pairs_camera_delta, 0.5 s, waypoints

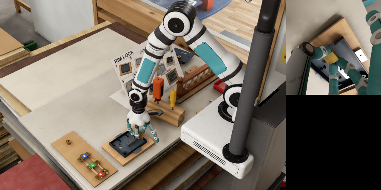R -18 179 1714, 1 77 64, -73 45 -52, 18, tips 0 -22 146, 89 -29 145, 8 12 146, -8 12 146, -89 -29 145. Base. Camera 1303, 0 -77 -64

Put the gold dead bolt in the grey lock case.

position x=+1 y=+21 z=+14 rotation rx=+0.0 ry=+0.1 rz=+0.4 grip=-15 thumb thumb_x=+0 thumb_y=+19 thumb_z=-10 index index_x=+0 index_y=+0 index_z=+0 middle middle_x=-4 middle_y=-17 middle_z=-10 ring ring_x=+3 ring_y=-14 ring_z=-8 little little_x=+0 little_y=+0 little_z=+0 | base forward=+0 left=+0 turn_left=+0.0
